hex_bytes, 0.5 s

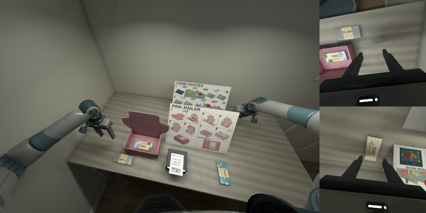R 587 720 567, 8 91 40, -98 0 20, 70. L -335 675 371, 0 100 0, -98 0 20, 70. Base. Camera 807, 0 73 68, 100 0 0

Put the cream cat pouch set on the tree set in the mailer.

8CC7C99668428038956F080080080080080080073F800800800
